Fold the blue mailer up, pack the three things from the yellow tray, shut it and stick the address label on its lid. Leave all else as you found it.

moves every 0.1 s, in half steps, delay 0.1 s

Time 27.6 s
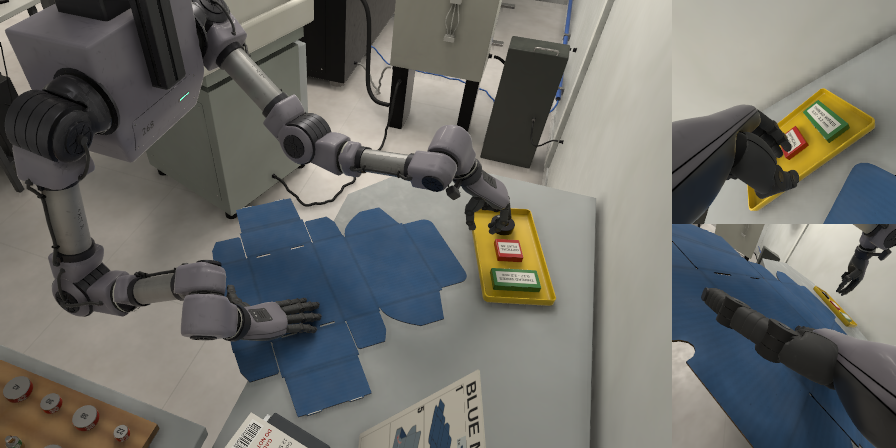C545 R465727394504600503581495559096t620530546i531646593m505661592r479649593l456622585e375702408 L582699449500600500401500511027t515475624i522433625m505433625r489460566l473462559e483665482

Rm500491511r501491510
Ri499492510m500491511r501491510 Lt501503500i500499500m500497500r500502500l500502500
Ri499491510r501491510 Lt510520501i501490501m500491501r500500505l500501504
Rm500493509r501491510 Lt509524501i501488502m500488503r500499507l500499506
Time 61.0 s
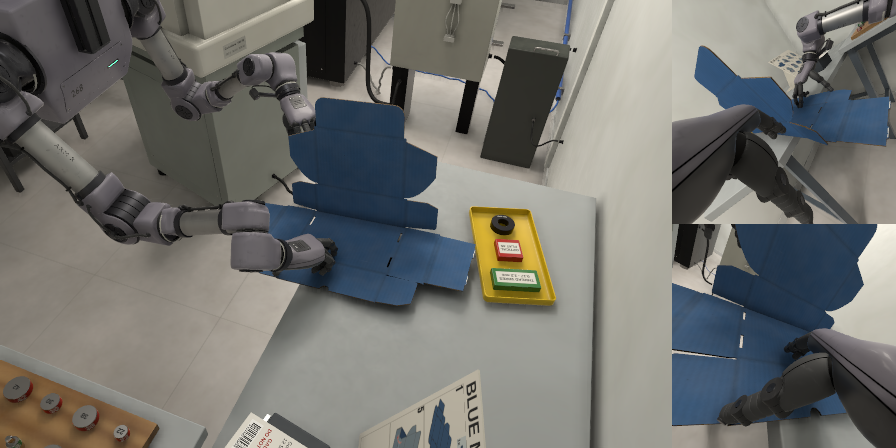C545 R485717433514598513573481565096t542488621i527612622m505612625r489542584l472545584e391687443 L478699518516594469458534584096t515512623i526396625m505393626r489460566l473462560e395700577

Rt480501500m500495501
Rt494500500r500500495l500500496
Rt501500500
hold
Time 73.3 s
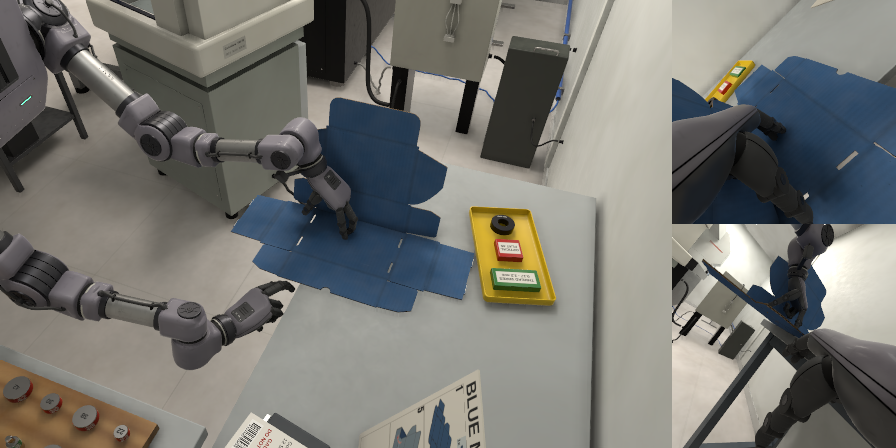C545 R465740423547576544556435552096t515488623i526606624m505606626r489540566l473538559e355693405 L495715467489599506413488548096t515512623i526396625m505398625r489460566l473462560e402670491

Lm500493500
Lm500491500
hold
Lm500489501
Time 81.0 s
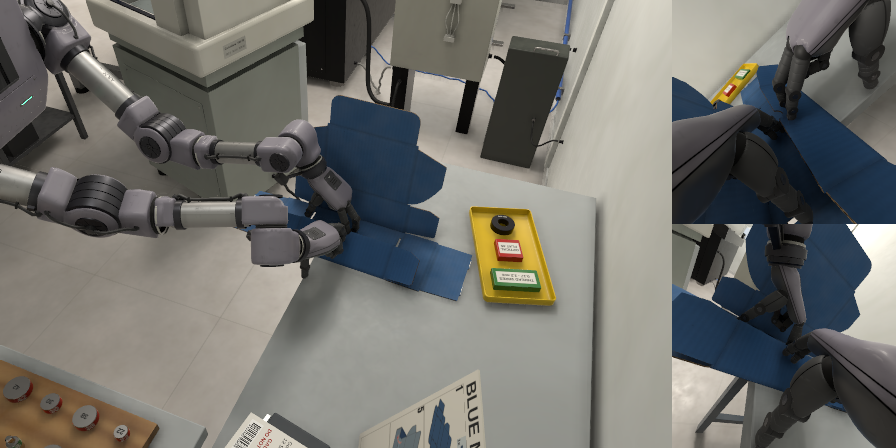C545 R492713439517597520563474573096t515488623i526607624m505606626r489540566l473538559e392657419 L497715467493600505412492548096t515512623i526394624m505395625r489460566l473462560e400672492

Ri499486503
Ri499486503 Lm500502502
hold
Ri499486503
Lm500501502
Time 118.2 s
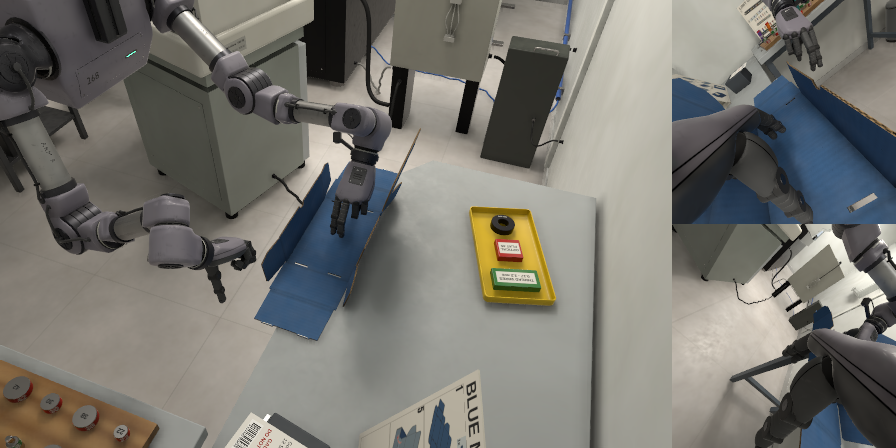C545 R446716426528596491537498593096t515488623i526606624m505606626r489540566l473538559e362697444 L507712469499600498538502593096t515512623i526395624m505394626r489460566l473462560e448661526

L499534497
R500500500 L499524502
hold
hold
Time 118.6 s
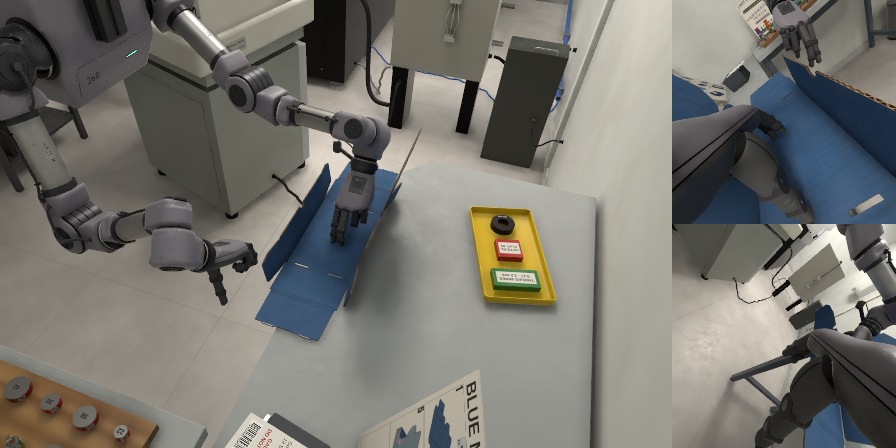C545 R446718426528596491537498593096t515488623i526606624m505606626r489540566l473538559e362697445 L507717468500600497538503592096t516513623i526395624m505394624r489460566l473462560e448660526

Lt499498500
hold
Lt498497501
Lm500501502
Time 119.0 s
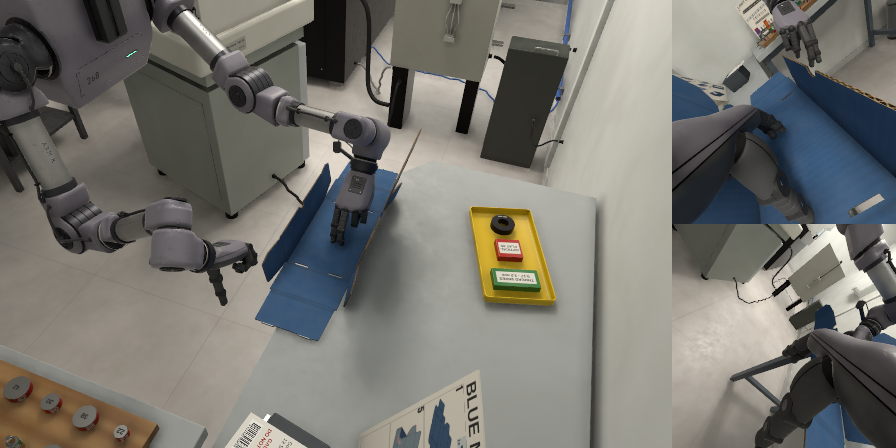C545 R446718426528596491537498593096t515488623i526606624m505606626r489540566l473538559e362697445 L507717468500600497538503592096t516514622i526395624m505394624r489460566l473462560e448661526

Lt498496501
R506498494 Lt498496501
R523494478 L495522504m500501502
R537490466501500503500 Lt498496501
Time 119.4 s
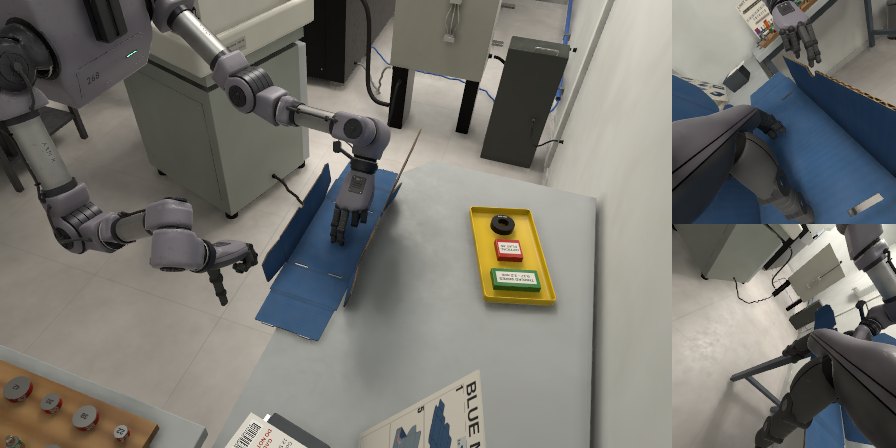C545 R447718425528596491537498593096t515488623i526606624m505606626r489540566l473538559e363697444 L507717468500600497538503592096t516513623i526395624m505393625r489460566l473462560e448661526

R540488460
R539490462500500504500
R542492464502500505500 Lt497495501
R549492470502500508500 Lm500502502
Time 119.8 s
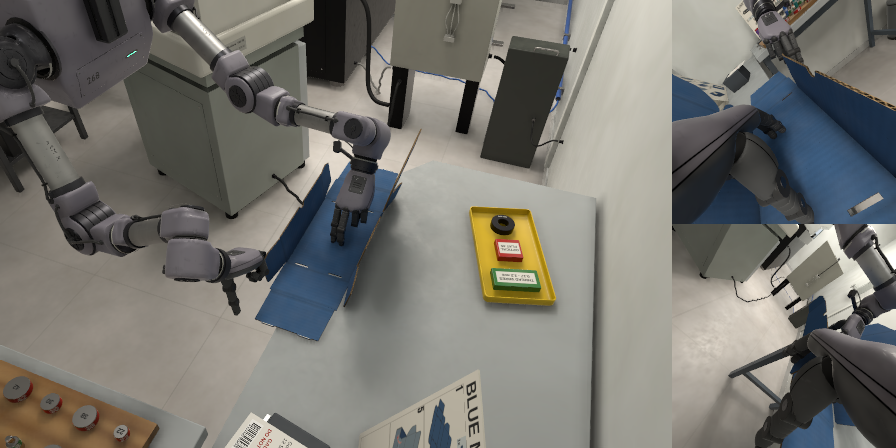C545 R455716417525596492537498593096t515488623i526606624m505606625r489540566l473538559e373691439 L507717468500600496538503592096t516513623i526395624m505393625r489460566l473462560e448661526

R553496479507500513500
R561498492510500515500
R569494508515500518500 Lt497495501
R566490525520500518500 Lt497494501
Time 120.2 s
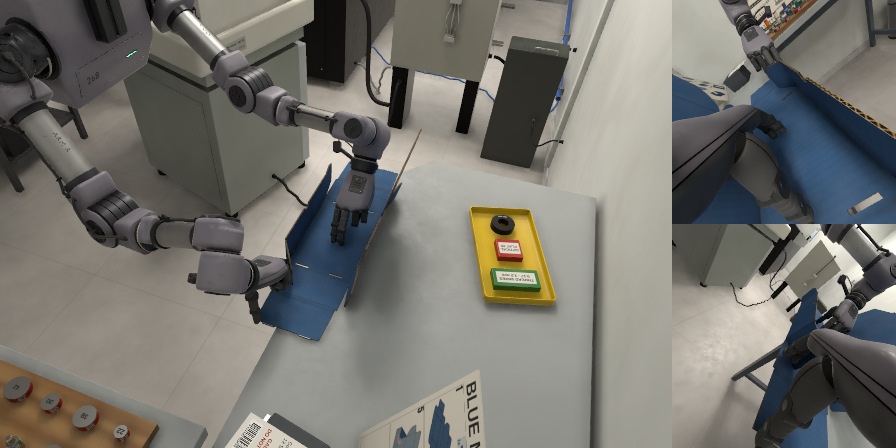C545 R467715413516599498536496593096t515488623i526606624m505606626r489540566l473538559e390680436 L507717468500600496538503593096t516513623i526395624m505393625r489460566l473462560e448661526

R562488541522500514500m500501499 Lm500503502
R546486553519500508500m500502499
R522482560512502502500
R500486562507506499500 Lt496495500
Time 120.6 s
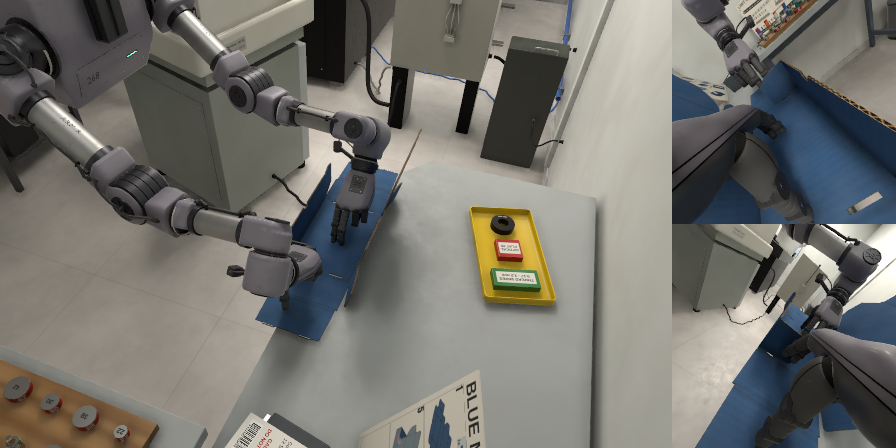C545 R480712422506599513537485592096t515488623i526605625m505605625r489540566l473538559e405664436 L507717468500600497538503592096t516512623i526395624m505393625r489460566l473462560e448661526

R482492558503512499500
R469498552500518500500i500502499 Lm500505501
R462504541500520500500
R463506530502518501500i500502499 Lt496495501
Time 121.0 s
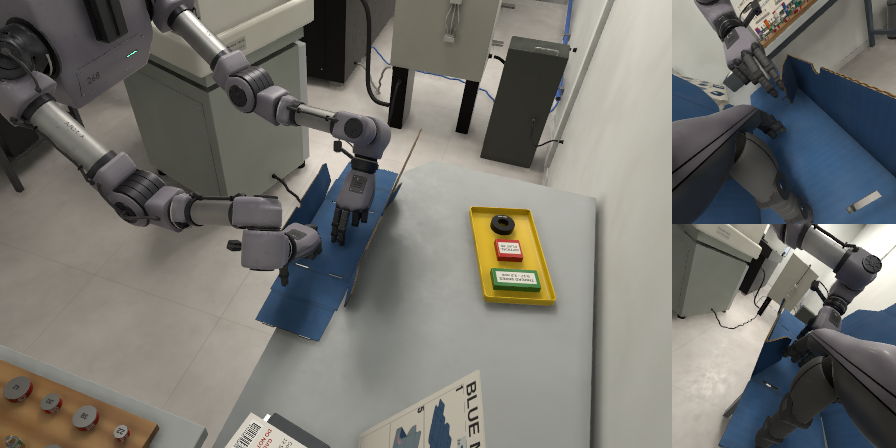C545 R478710435508599515545483588096t515488623i526604625m505607625r489540566l473538559e399677445 L507717468500600497538503593096t515512622i526395624m505392625r489460566l473462560e448661526

R478504515502510501500i500502499 Lm500506502
R494502503m500500501 Lm500506502
Ri500501500
R504502493500496500500i500499500 Lm500506502
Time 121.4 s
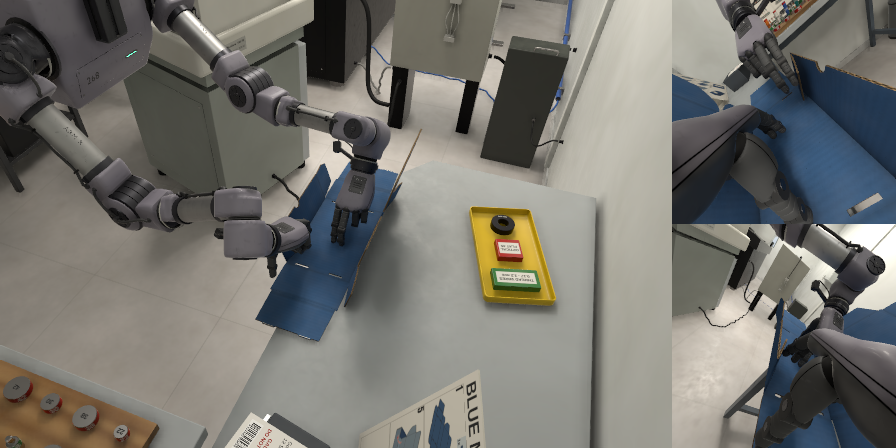C545 R474710439509598515552483584096t515488623i526606624m505607625r489540566l473538559e393684450 L507717468500600497537503593096t515513622i526395624m505393625r489460566l473462560e448661526

R521500478500486500500i500499500m500499500
R535498457500480500500i500500499
R532498438500482500500i500498501
R510502428i500500501 Lm500507502
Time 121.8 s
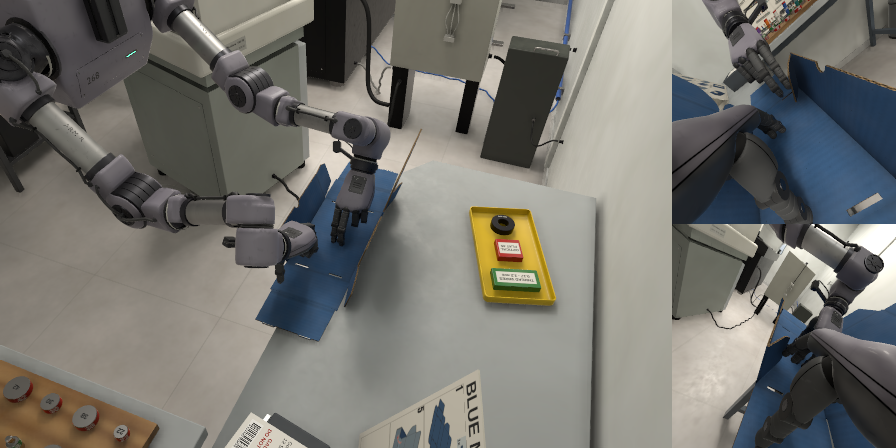C545 R478710434508598516544482588096t515488623i526605624m505606626r489540566l473538559e399676444 L507717468500600497537503593096t515513622i526395624m505393625r489460566l473462560e448661526

R481502421498514499500
R465502422498532499500i500501500 Lm500507503
R473504433499538502500
R492502448499538502500
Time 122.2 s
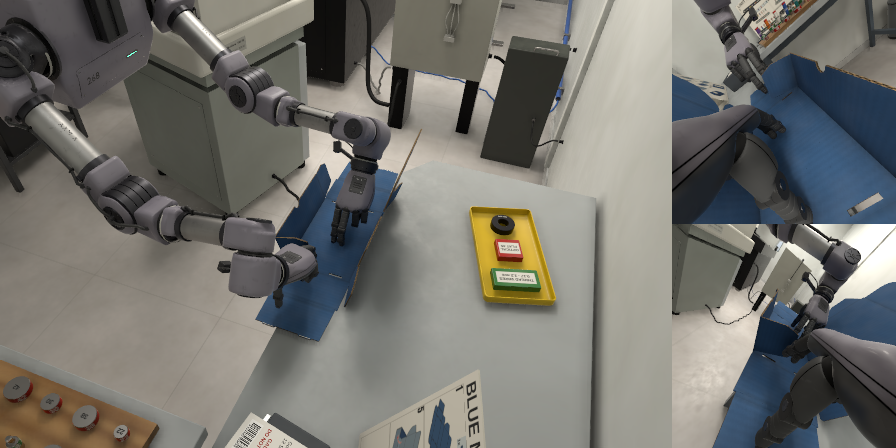C545 R477711417509598515551483584096t515488623i526605624m505606625r489540566l473538559e397672434 L507717468500600497538503593096t515513622i526395624m505393625r489460566l473462560e448661526

R504500459499538502500 Lm500507502
R507500463497538501500 Lt498495501
R508498464497536501500
R510498465499536502500
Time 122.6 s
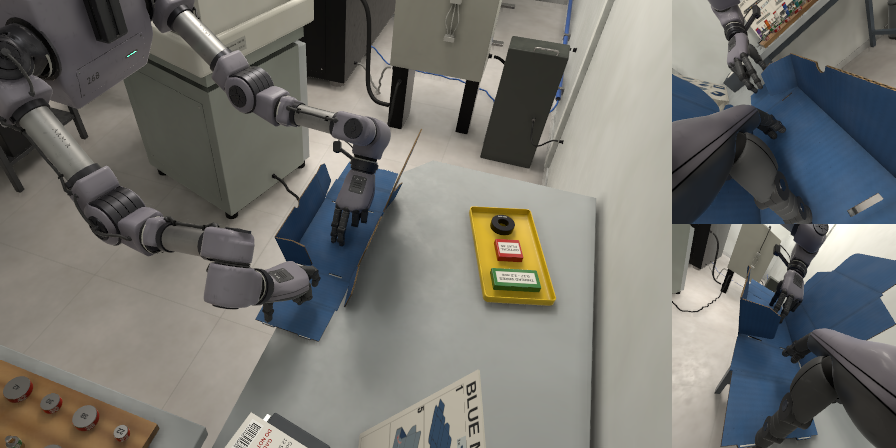C545 R477711407512599511573484566096t515488623i526606624m505606625r489540566l473538559e392675431 L507717468500600496538503593096t514512622i526395624m505394625r489460566l473462560e448661526

R512500466499538502500
R517500468497538501500
R529500480497536501500 Lt499495501
R541502488500538500500
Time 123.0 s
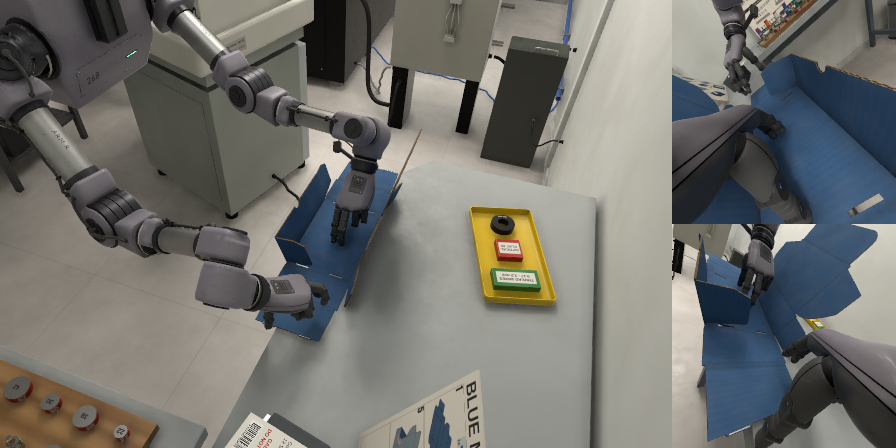C545 R480710399513599507589486543096t515488623i526606624m505606625r489540566l473538559e391677431 L507717468500600496538503593096t514513622i526395624m505394625r489460566l473462560e448661526

R545502493498538499500 Lm500507502
R546504500497532501500
R554502518498518499500
R552502535 Lm500508502
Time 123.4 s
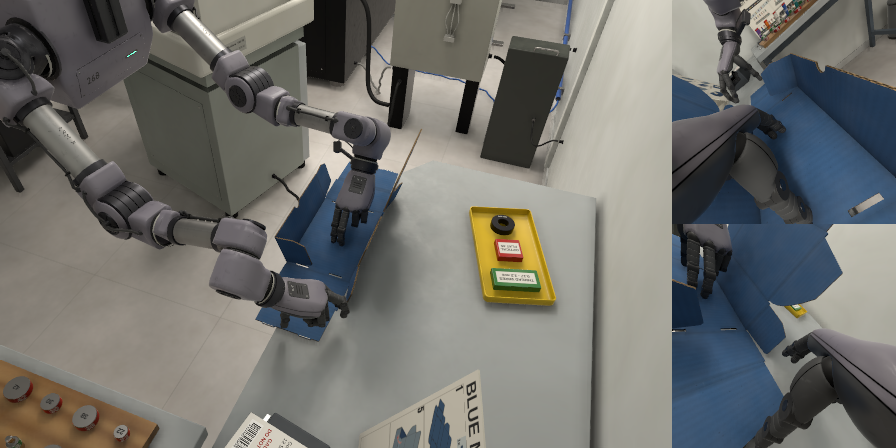C545 R490711397513599503598486517096t515488623i526606624m505606625r489540566l473538559e396675436 L507717468500600496538503592096t514512622i526395624m505394625r489460566l473462560e448661526

R537508550
R514512549499500502500
R489510537 Lt499495501
R465504522498500504500
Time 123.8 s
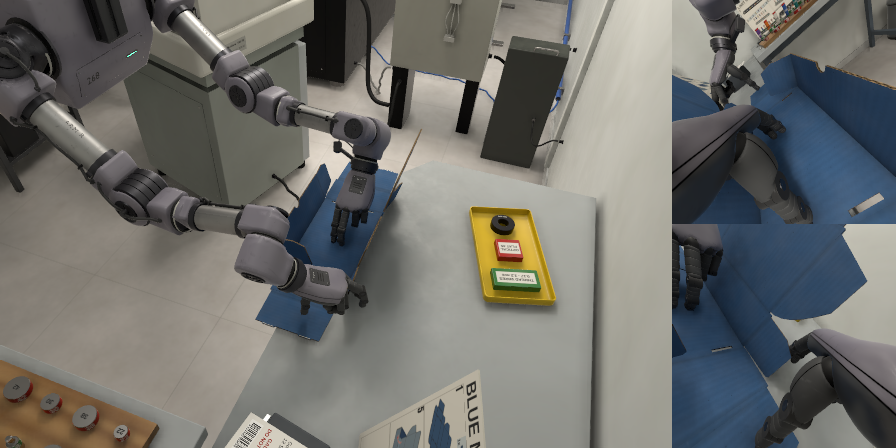C545 R498712406514599502598486514096t515488623i526606624m505606625r489540566l473538559e402673443 L507717468500600496538503592096t515512622i526395624m505394625r489460566l473462560e448661526

R450498516500500504500
R445496518499494506500
R448500520498484508500
R456504526500474509500i500499500
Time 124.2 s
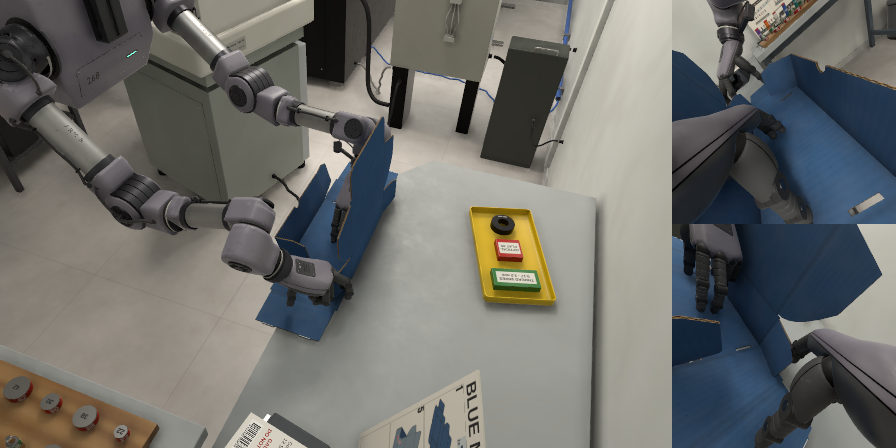C545 R490711410511599501598489515096t515488623i526606624m505606625r489540566l473538559e395681447 L507717468500600496538503592096t515512622i526395624m505394625r489460566l473462560e448660526

R467508539501466507500 Lm500508501
R483510552500468504500
R502510563500480500500
R518506567i500499501
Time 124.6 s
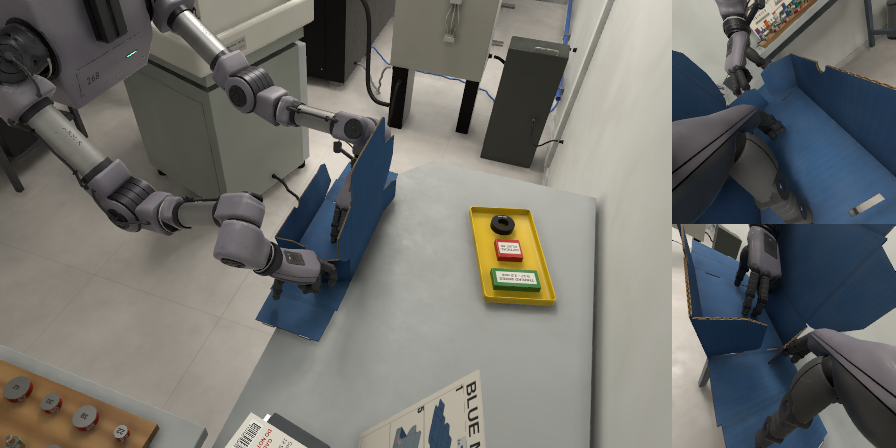C545 R483712418506600502593493536096t515488623i526605624m505606625r489540566l473538559e393683449 L507717467500600497538503592096t515513622i526395624m505394625r489460566l473462560e448660526

R529500559504504497500 Lt500494501
R539498546502510496500i500501500 Lm500508502
R544498536500512500500
R539500524500510500500m500502499 Lm500508503
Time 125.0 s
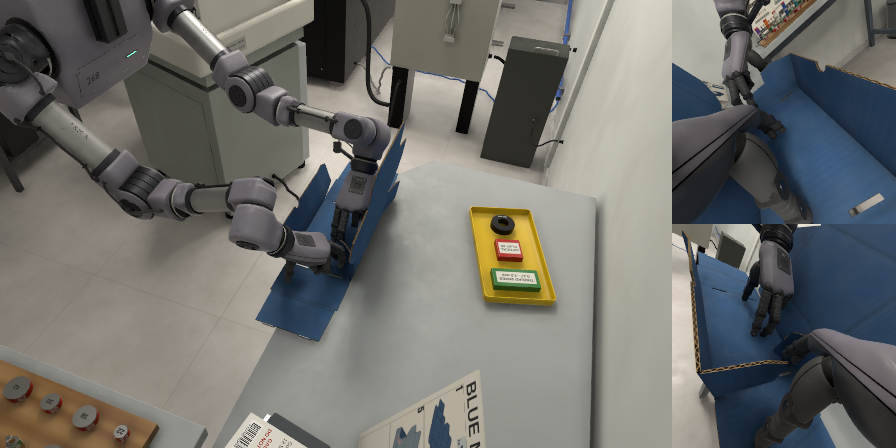C545 R489713430509600503593491535096t515488623i526604625m505605626r489540566l473538559e397683458 L507717468500600497538503592096t515513622i526395624m505394625r489460566l473462560e448660526

R519500511i500501500 Lt500495501
R503502504m500503499
hold
Rm500503500
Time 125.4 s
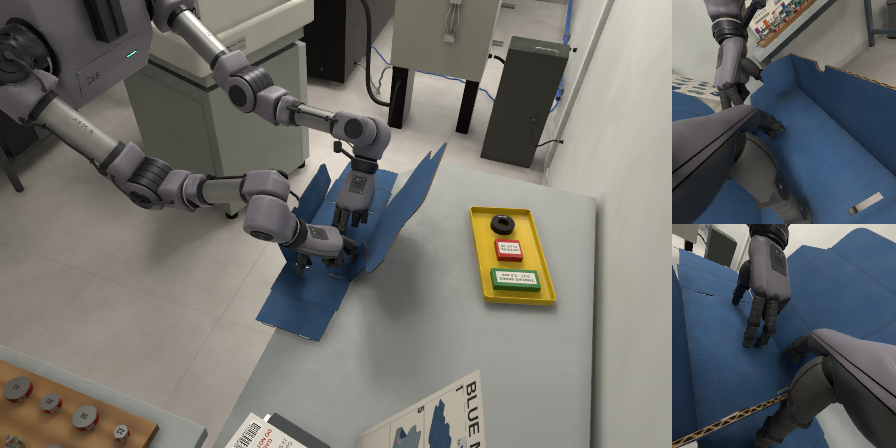C545 R495712434509600503595491531096t515488623i526605625m505605625r489540566l473538559e400680461 L507717468500600497538503592096t515512622i526395624m505394625r489460566l473462560e449660526

Rm500503500 Lm500509502
hold
hold
hold
